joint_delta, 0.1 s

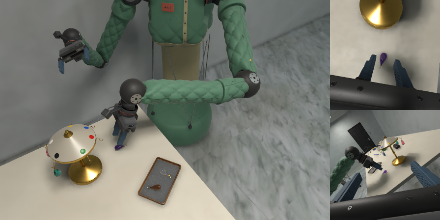R joints -4 30 24 140 -120 53 10, 611 -387 200, 91 41 -7, 37 -87 -32, 110. L joints 66 13 -62 87 -120 84 8, 869 -149 65, 24 -34 -91, -82 -58 0, 40. Torso joints 570. Camera 1415 132 789, -69 -12 -71, -14 99 -4

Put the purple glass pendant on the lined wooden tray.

L491497493489492485494500
